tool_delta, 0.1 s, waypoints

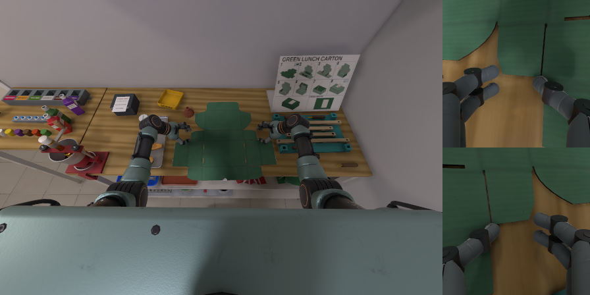R 215 734 476, -47 82 32, 8 -32 94, 39, tips 0 -28 145, 12 28 147, -12 28 147. L -186 734 469, 48 82 31, 8 31 -95, 39, tips 0 28 146, 12 -28 146, -12 -28 146. Base. Head 1 62. Camera 760, 0 88 47, 100 0 0

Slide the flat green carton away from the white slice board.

R501464491498500499508t500493501i500500500m500500500 L501532493502500500507t500507501i500500500m500500500 B500500500 E497499
